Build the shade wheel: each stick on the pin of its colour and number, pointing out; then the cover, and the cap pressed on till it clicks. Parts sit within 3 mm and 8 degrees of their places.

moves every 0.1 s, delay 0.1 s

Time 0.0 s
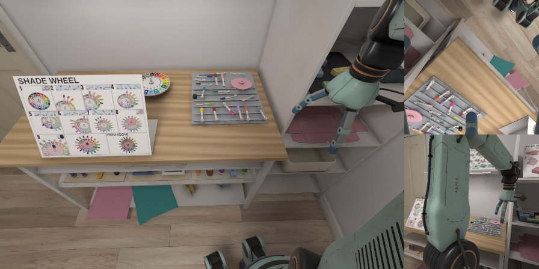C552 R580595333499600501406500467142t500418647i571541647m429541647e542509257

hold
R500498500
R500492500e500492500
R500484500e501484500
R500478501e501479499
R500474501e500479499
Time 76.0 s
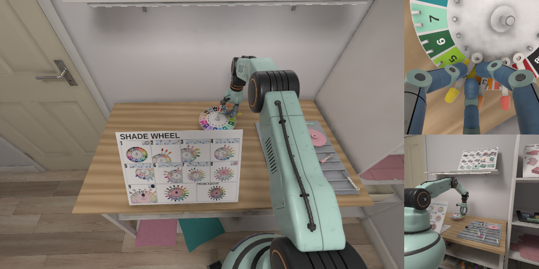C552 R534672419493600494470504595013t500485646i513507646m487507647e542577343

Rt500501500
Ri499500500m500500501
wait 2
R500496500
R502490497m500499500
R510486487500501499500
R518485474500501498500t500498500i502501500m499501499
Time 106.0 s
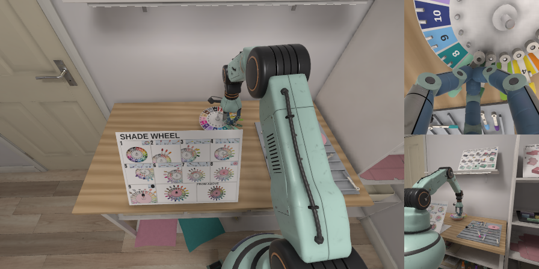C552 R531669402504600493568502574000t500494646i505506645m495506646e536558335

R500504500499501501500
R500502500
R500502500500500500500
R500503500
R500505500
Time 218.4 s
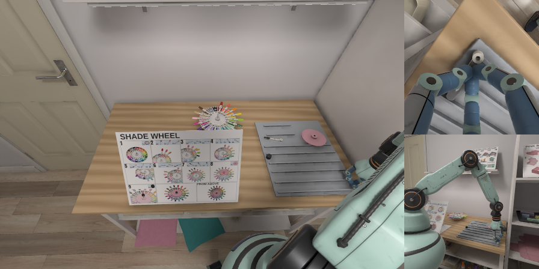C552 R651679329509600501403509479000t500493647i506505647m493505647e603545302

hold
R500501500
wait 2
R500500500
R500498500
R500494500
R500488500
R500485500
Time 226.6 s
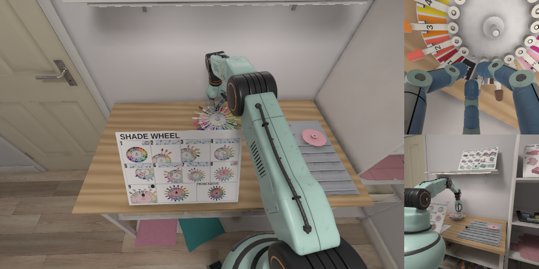C552 R517666426504600506400504508015t500485647i514508647m486508647e531574341

R528495491502548504500
R528496491501549504500
R526497491501548503500
R526498490501548503500
R526498489501548504500
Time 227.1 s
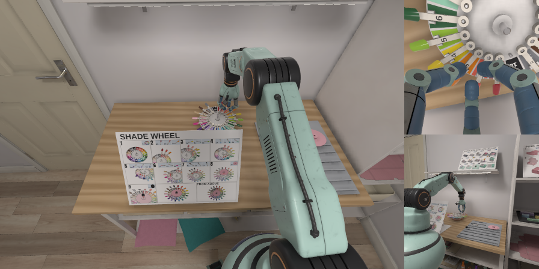C552 R532664421502600506447497585016t500484647i514508647m486508646e539564338

R527498489501549504500
R526498489500549503500
R525499489500548503500
R526500488500549503500
R525500487500549504500
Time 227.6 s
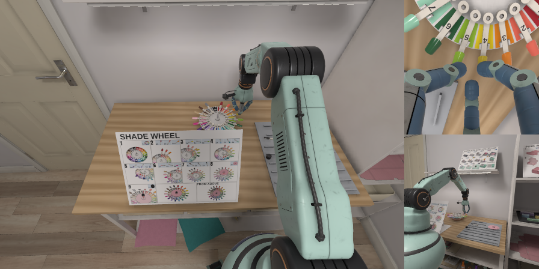C552 R547663415500600505537495593016t500484647i514508647m486508646e547557335

R525500486500548504500
R525501486500549503500
R524501486499549503500
R524502486499549503500
R524502485499548503500
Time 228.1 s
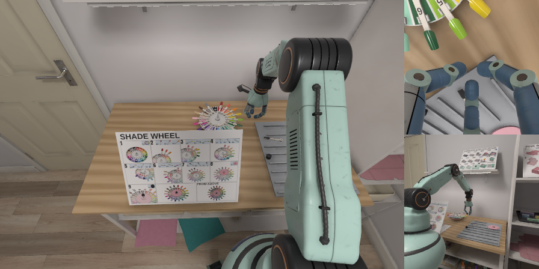C552 R561663407498600505597501525016t500484647i514508647m486508646e554552331

R524503484499549503500
R523504484499548503500
R523505484499549503500
R523506483498549503500
R523507483498548503500
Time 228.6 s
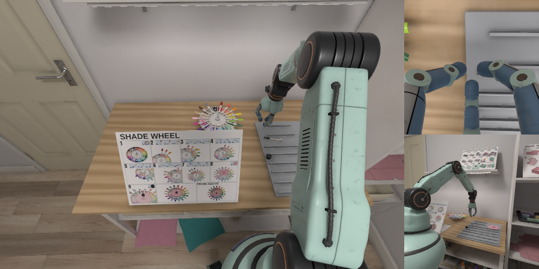C552 R575666397496600505571506430016t500484647i514508647m486508646e561548328

R522509482498547503500
R522511482497547503500
R520513483497544503500
R516515485498538503500
R512514489499527502500
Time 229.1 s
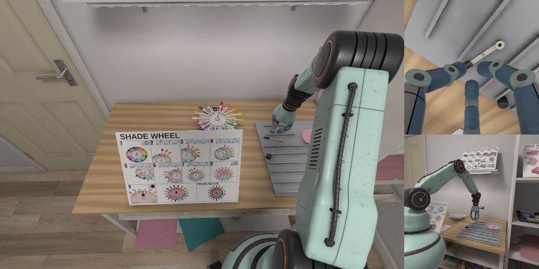C552 R586671389494600505501505400016t500484647i514508647m486508646e568548327

R507513494499515500500
R502509498499507500500
R500504500
hold
hold
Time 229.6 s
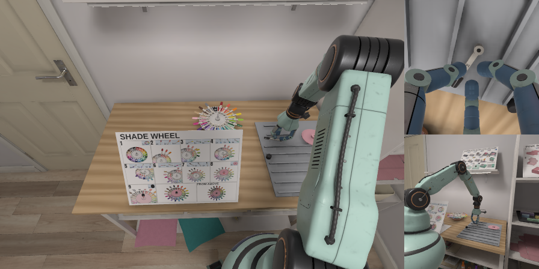C552 R588676386494600505480503402016t500484647i514508647m486508646e570550327

R500502500
R500506500
R500510500
R501512500
R501510500
R500507500
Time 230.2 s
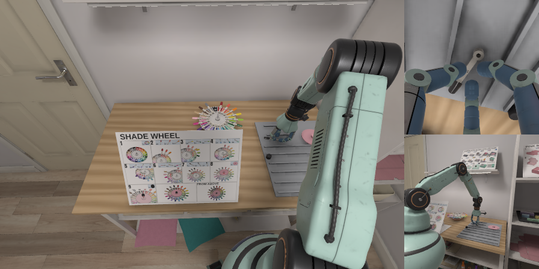C552 R588681386494600504480503402016t500484647i514508647m486508646e571553329

hold
hold
Rt500505500i495497500m504497500
hold
Rt500505500i495497500
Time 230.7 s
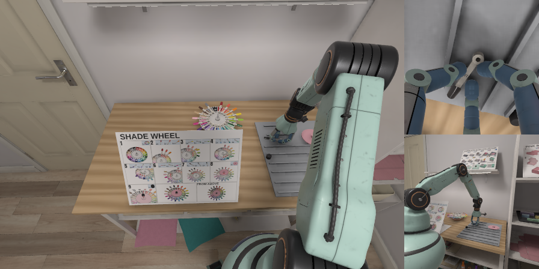C552 R588682386494600505480503402010t500488647i511506647m488507647e571554329

Rt500505500i494497500m504498500
Rt500505500i495497500m504498500
Rt500506500i494497499m504498500
Rm505497500
Rt500509494i486491491m512493492
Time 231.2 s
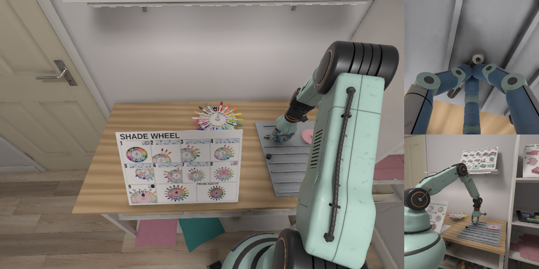C552 R588681386494600505480503402000t500493648i507505648m492505648e571554329

Rt500518487i475484480m523486481
R500502500t500526480i467480468m531481469
Rt500526481m530482471
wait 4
R500498500
R500493500
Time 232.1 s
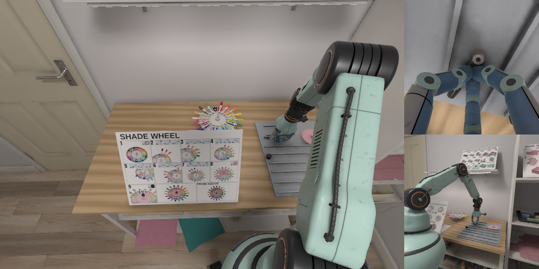C552 R588681386494600505480503402000t500493646i505505647m495505646e571554329

R500488500
R500486500
R500490500
hold
hold
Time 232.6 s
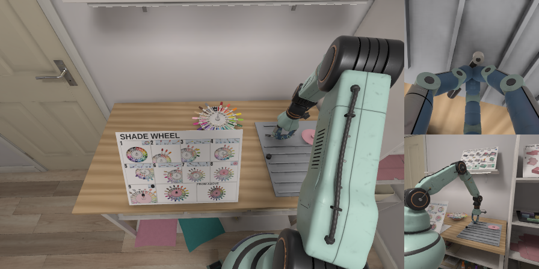C552 R588676386494600505480503402000t500493646i505505647m495505646e570550327

R499495501500499500500
R497488502501495499500
R492482504501485499500
R486479508501474498500
R481481511502463498500
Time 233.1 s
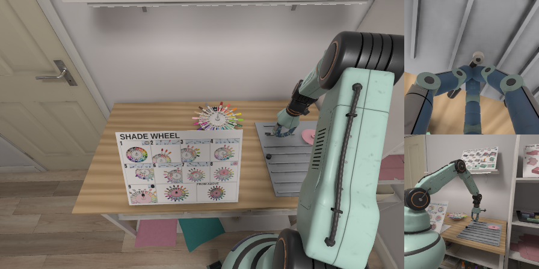C552 R585669388495600505503505400000t500493646i505505647m495505646e567546326

R478483513502456497500
R476486515502452497500
R475488515502452497500
R476490515503452497500
R475492514502452498500
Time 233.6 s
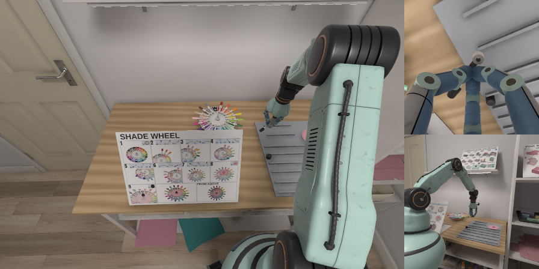C552 R572662396496600505580506440000t500493646i505505647m495505646e559545326

R475494514502452497500
R476495514502452497500
R475496515501451497500
R475497515501451497500
R475499515501452497500
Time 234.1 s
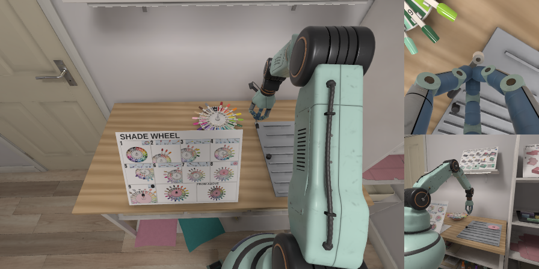C552 R559659403497600505598501519000t500493646i505505647m495505646e552547329

R476499514502452497500
R475500514501451497500
R475500515501451497500
R475501515501451497500
R475502515501451496500
